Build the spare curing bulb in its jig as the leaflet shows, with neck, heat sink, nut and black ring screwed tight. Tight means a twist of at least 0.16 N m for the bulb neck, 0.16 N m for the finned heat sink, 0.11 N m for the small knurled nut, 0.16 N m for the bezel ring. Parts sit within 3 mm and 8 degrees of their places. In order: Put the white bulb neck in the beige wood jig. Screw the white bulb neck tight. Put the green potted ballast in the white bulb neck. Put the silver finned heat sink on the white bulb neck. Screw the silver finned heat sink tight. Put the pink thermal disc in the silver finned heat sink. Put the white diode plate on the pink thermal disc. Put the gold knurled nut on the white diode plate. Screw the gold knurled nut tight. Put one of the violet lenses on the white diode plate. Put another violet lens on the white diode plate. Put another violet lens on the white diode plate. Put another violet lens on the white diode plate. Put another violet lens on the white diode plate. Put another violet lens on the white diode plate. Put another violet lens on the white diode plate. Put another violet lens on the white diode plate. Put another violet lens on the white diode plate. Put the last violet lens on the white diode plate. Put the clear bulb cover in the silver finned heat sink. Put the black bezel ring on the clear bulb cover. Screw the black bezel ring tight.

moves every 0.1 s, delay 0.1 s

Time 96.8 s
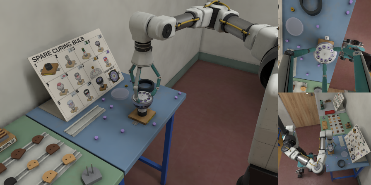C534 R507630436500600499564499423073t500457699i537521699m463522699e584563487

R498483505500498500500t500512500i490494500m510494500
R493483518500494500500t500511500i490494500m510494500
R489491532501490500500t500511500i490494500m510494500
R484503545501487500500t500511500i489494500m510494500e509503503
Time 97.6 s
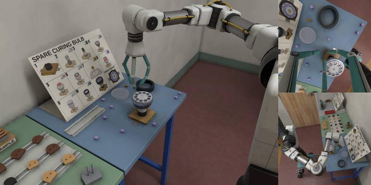C534 R499631460501600499580499440029t500478699i517510699m482510698e586564487

R482526552501485501500t500503501i500500501m501499501
R482527551501485501500t500502499i496498499m503498499
R482527551501485501500t500507498i490494497m510495498
R482527549501486501500t500501500i499499500m501500500
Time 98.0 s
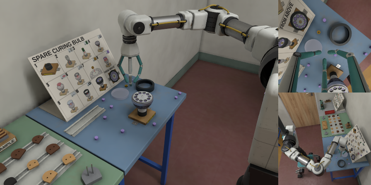C534 R492641479501600499590499455021t500481698i513508698m485508698e584568487

R484526546501487501500t500504499i497498499m503498499
R487522537501489501500t500497501i506503502m495503502
R491516527501491501500m497502501
R495508516
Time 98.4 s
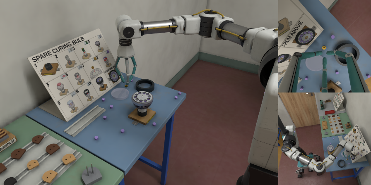C534 R488649494501600499595499468023t500481699i515508699m484509699e579572485

R498503506
hold
R500499498501500500500
hold
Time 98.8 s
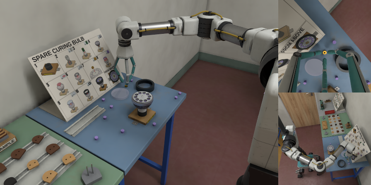C534 R487650496500600500595500470026t500481699i517509700m483510699e579573485

R500499499
R501504499
R501509499
R501514498e499504499
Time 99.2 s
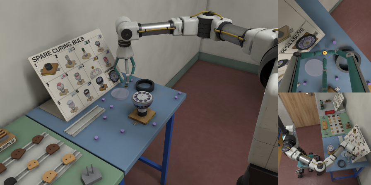C534 R487652496500600500595500470026t500481699i517509700m483510699e579574485

R500514499t500502500i497499500m502499500
R500509499t500504500i495498500m504498500
R501505499
Rt500504500i496497500m504498500
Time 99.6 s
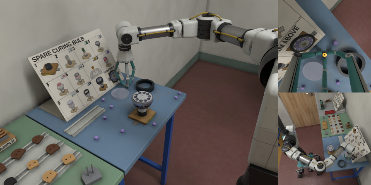C534 R487656496500600500595500470018t500484699i513508699m487508699e578574484

Rt500504500i496497500m504498500
R500500498t500504500m504498500
Rt500500501i496498500m504497500
Rt500502500i497498499m503498499
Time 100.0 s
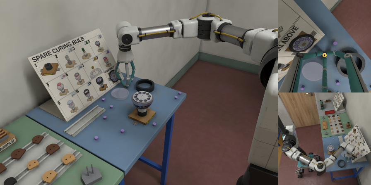C534 R487656496500600500595500470013t500487700i511506700m489507700e579574484

R500499498t500502499i496498499
R501492495500499500500t500503498i496498498
R503482490500497500500
R507471479500492500500t500502499
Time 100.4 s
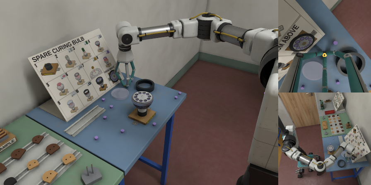C534 R487654495500600500596500471012t500487699i510506699m489507700e579574485

R512466466500486500500i497499499m503497499
R516466454500481500500
R519466449500479500500
R520468446500479500500e513486505
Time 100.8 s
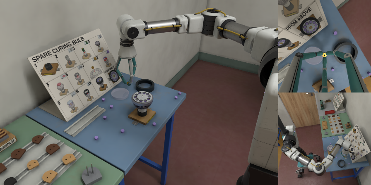C534 R492643481499600500600501491013t500487699i510506699m489506700e584569487

R520469446500478499500
R519470445499478499500
R520472445499477499500
R520474444499477499500m504498498
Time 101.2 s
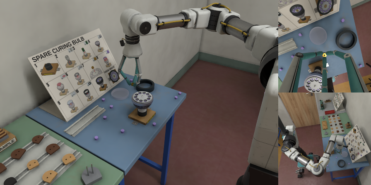C534 R498633462499600500599500517013t500487699i510506699m489506700e587565488

R521476444500477499500
R520479444500478499500e495489498
R518483448500479499500e494491498
R515492458499483499500e495494498
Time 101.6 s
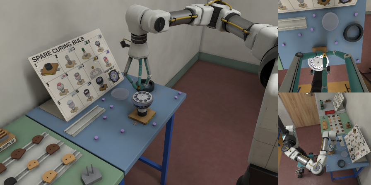C534 R505625444500600501590500543012t500487699i510506699m489506699e585561487

R510500471499488500500
R505503484
R503502493
hold
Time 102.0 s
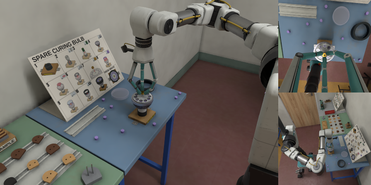C534 R507626436500600500585500552012t500487699i510506699m489506699e584561486

hold
hold
R499503499500497500500
R499505499500495500500
R499506499
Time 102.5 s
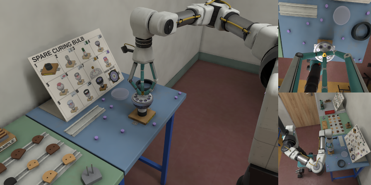C534 R507627436500600500583500555012t500487699i510506699m489506699e584561487

R499503499
R499501498501499500500
R500500498
Rt500502500i498498499m504499499
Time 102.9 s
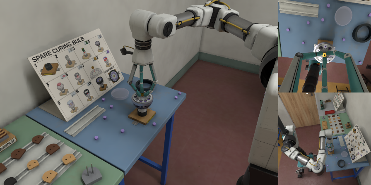C534 R507628436500600501583500556012t500487699i510506699m489506699e583562486

R501499498
R502499499
hold
R501500500
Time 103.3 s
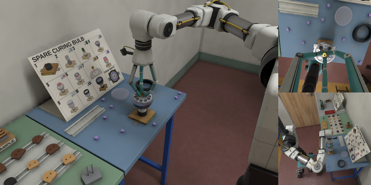C534 R507628436500600501583500556013t500487699i511505699m490507699e583562486

hold
R499500499
R499500499i497499499m503497499
R499501498
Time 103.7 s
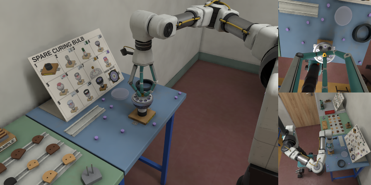C534 R507628436500600501583500556013t500487699i511505699m489507699e583562486

R500501498
hold
hold
hold
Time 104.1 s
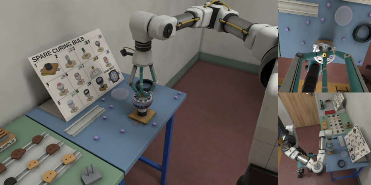C534 R507629436500600501583500556012t500487699i511505699m489507699e583563486

R501499499500513500500t500503499i495499499m505496498
R501499499500527500500t500504499m506495498
R501499498500546500500i494499499
R500499498499560500500i494499498e501498500
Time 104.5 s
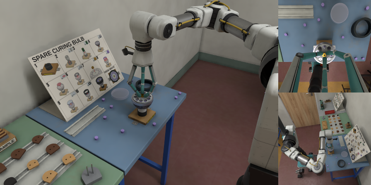C534 R507629436500600501595500533012t500488699i510505699m489507699e583563486

R500499498499569500500
R500499498500573500500t500505498i493498497m506494497
R501499498500574500500i492498497m507494497e503497501
R501499498500574500500t500505498i491498497m508493496
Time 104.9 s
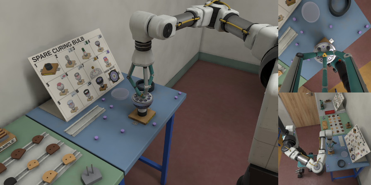C534 R507629436500600500581500441011t500488699i510505699m490507699e583562486

R501499498500574500500
R500499498500574500500e501497500
R500499499500574500500
R500499499500574500500
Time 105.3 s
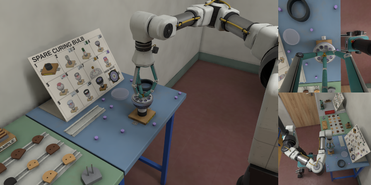C534 R507629436500600500517500401011t500488699i510505699m490506699e584560487

R500499499500574500500e503496501
R500499499500574500500
R500499499500574500500
R500499499500573500500e503497501
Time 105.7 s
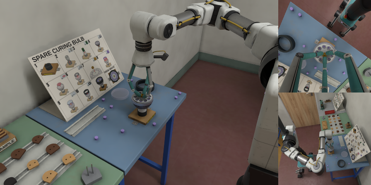C534 R507629436500600500434500425011t500488699i510505699m490507699e584559487

R500499499500573500500
R500499499500574500500
R500499499500574500500e503496501
R500499499500574500500
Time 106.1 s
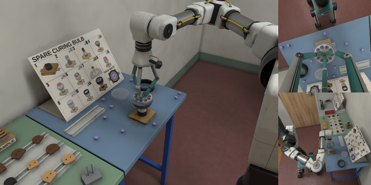C534 R507629436500600500400500503011t500488699i510505699m490507699e584558486

R501499499500574500500
R501499499500574500500e502496500
R501499499500574500500
R501499499500574500500
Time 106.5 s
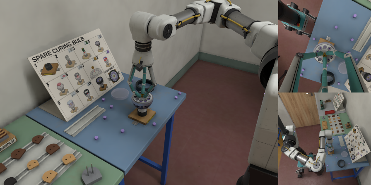C534 R507629436500600500449500586011t500488699i510505699m490507699e584556486

R501499499500574500500i491499498e502495500
R501499499500571500500
R501499499500561500500
R501499498500548500500t500504499i493499498m506495498
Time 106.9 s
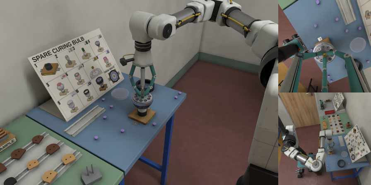C534 R507629436500600500519500598011t500488699i510506699m490506699e584554486

R501499499500529500500t500501499i498499499m502498499
R501498498t500499500i501500500m499500500
Rt500499500i501501500m499501500
Rt500498500i501502500m498501500
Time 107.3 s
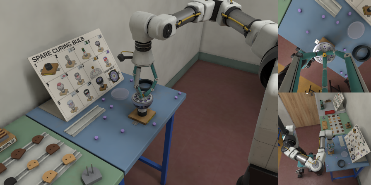C534 R507629436500600500543500590015t500486699i513506700m489507699e584554486

Ri501502500m498501500
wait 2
R500499499500488500500t500499500i501501500m499500500
R500499499500474500500
R500499499500454500500t500499501i501501500e502501501
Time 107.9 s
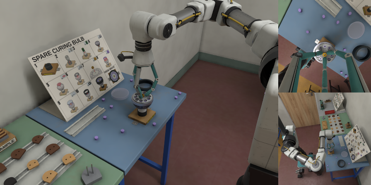C534 R507629436500600500537500593019t500484699i514508700m487508699e584555486

R500499499500440500500m499500501
R500498499500430500500
R500499498500427500500m499500500
R500499498500426500500e501505501
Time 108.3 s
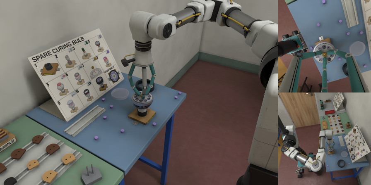C534 R507629436500600500467500595020t500484700i514508700m486508700e584556486

R501499499500426500500
R501499499500426500500
R501499499500427500500
R500499499500427500500e503504502
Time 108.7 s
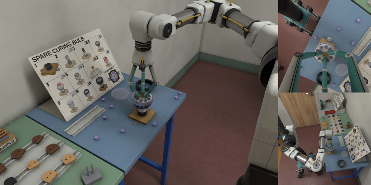C534 R508629436500600500406500534020t500484700i514508700m485508699e584558486

R500499498500426500500
R500499498500426500500
R500499498500426500500e501505501
R500499499500426500500
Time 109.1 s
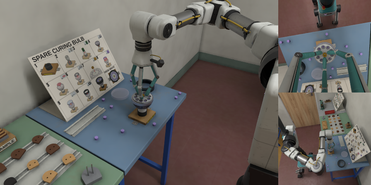C534 R507629436500600500420500440021t500484700i514508700m485508699e584559486

R500499499500426500500
R500499499500426500500e502504501
R500499499500427501500
R500499498500427501500
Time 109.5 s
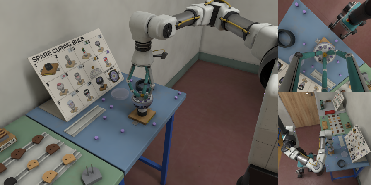C534 R507629436500600500485500401021t500484700i514508700m485508699e584560487

R501499498500426500500e502504501
R501499498501426500500
R500499499501426500500
R500499498500426500500e503504502
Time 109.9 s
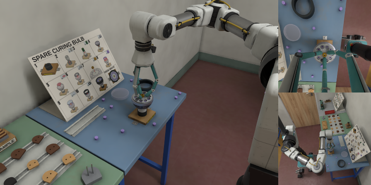C534 R507629436500600500567500426021t500484700i514508700m485508699e583562487

R500499499500426500500
R500499499500426500500
R501499499500429500500t500503500i497498500m502499500e504504502
R501499498500439500500t500506500i495497500m504498500
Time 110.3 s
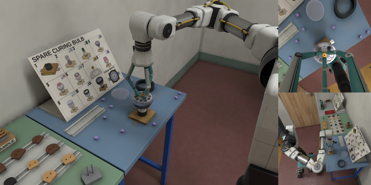C534 R507629436500600500600500505020t500484700i514508700m485508699e583563487

R500499498500455500500
R500499498500484500500t500501500i495497500m504498500
R500499499500512500500i500499499m504498500
R501499499500541500500t500505498i496497498m503498499e503498501
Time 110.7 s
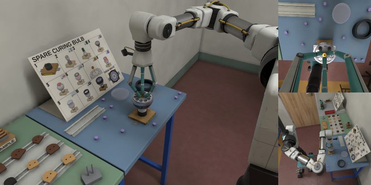C534 R507629436500600500588500548013t500487700i511506700m489506700e583563486

R501499498500559500500t500510497i491495496m507496497
R500499498500570500500t500508498i492497498m504496498
R500499498500573500500t500507498i491497497m505495497e503497501
R501499499501574500500t500507498i490496497m505494498
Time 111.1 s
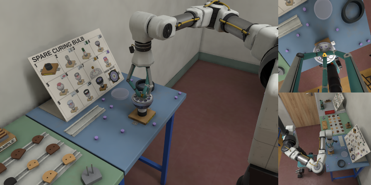C534 R507629436500600499598500482011t500488700i511506700m490507699e583562487

R501499499501574500500t500508497i489495496m506493497
R500499499501574500500e501497500
R500499499500574500500i491495497
R500498498500574500500m507493497
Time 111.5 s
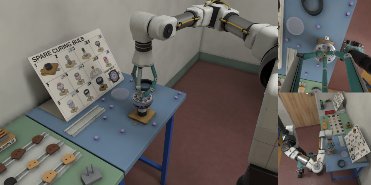C534 R507629436500600500538500407011t500489699i510506700m490507699e584561486

R500498498500574500500e503495501
R500498499500574500500
R500498499500574500500
R500499499500574500500
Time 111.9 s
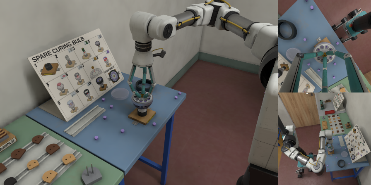C534 R507629436500600500462500407011t500489699i510506700m490507699e584559486

R500499499500574500500e503496501
R500499499500573500500
R500498499500573500500t500507498i490496496m507492497
R501499499500574500500
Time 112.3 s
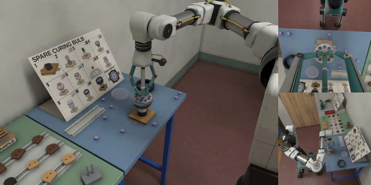C534 R507629436500600500404500470011t500489699i510506700m490507699e584558486

R501499499500574500500e502496500
R501499499500574500500
R501498499500574500500
R501498499500574500500e502496500
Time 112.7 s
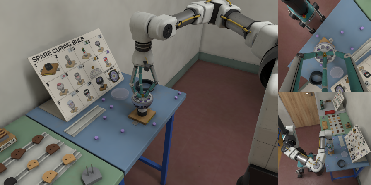C534 R507629436500600500423500564011t500488700i510507700m490507699e584557486

R501498499500574500500
R501498498500574500500
R501499498500572500500e502494500
R501499498500561500500m506492497
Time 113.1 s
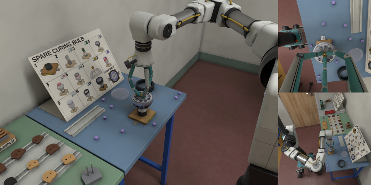C534 R507629436500600500491500600011t500488700i510507700m490506699e584555486

R500498498500547500500t500506498i493496497m504494497
R500498498500528500500t500502499i498499499m502498499
Rt500499500i501500500m500501500
R501497499501504500500t500499500i501501500m499501500
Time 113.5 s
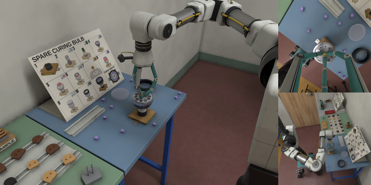C534 R507629436500600499543501590013t500487700i511507700m490507699e584554486

Rt500498500i501501500m498500500
Rt500498500i502501500m498500500
R500499498t500497500i503502500m497501500
hold
